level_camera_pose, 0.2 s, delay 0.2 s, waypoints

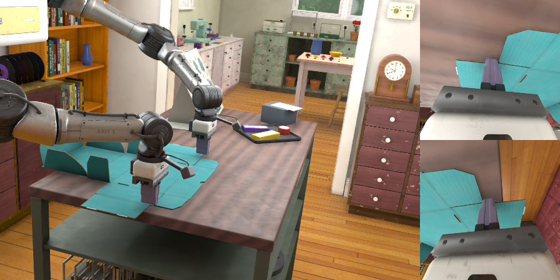R -106 485 1015, -1 100 1, -30 0 -95, 0. L 16 485 1400, -1 100 0, -30 -1 -95, 0. Base. Camera 1371, 3 31 95, 100 -8 0
R473621504499600501470500405000 L504621600499600500470499405000 B500500500

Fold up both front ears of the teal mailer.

R480623500500600502470502405000 L511623600499600498470498405000
